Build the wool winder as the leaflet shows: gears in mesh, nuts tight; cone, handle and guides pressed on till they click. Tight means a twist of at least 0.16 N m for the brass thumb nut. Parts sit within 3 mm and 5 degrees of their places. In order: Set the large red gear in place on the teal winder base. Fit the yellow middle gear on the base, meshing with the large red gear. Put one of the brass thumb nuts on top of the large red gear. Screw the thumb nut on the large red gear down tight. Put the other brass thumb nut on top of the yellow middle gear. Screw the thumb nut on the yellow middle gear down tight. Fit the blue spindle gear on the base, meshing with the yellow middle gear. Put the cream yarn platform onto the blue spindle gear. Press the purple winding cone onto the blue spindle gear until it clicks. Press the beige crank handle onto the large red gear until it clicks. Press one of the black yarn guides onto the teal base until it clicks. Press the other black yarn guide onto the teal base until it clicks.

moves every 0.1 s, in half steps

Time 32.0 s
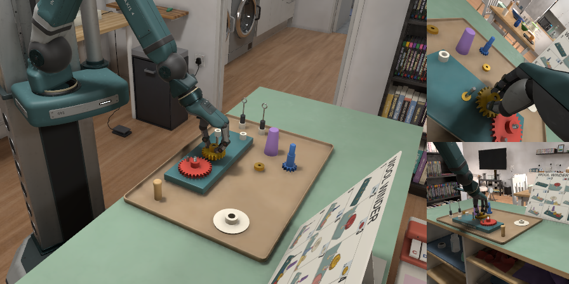C531 R508642478503600505588500453015t515531625i521561626m504561625e432523504

R497516485
R497514485
R498514487
R498514487503500501500
R497510485
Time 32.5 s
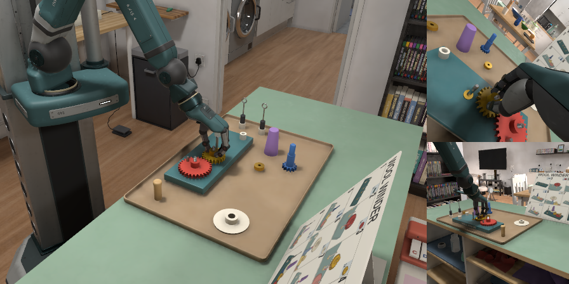C531 R508646478503600505588500453015t515531625i521561626m504561625e434525503

R497506485
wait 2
Rt502514496i499490497m501497499
Rt501505499i500497499m500499500
Rt500499500i500501500m500501500
Rt500497500i500503500m500503500
Rt500495500i500505500m500505500
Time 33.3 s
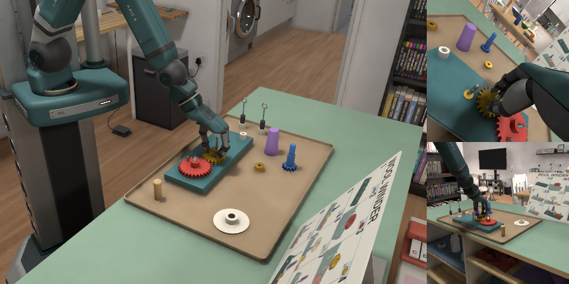C531 R508646478503600505588500452019t515528625i521563626m504562625e434525503

Rt500490499i500511499m500511500
Rt500493499i500508499m500508500
Rt500497500i500504500
hold
hold
hold
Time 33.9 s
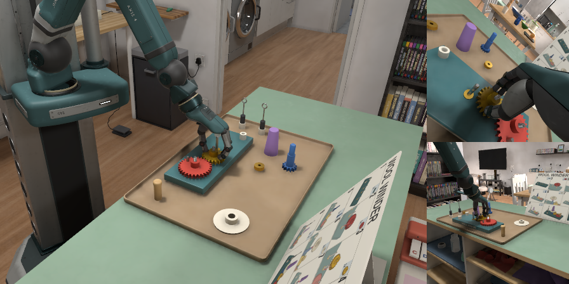C531 R508646478503600505588500452036t515521625i521572626m504572625e434525503

hold
R498490487t500499500i500501500m500502500
R501474487
R516460484500496500500
R535454483500494500500
R564466483498490501500
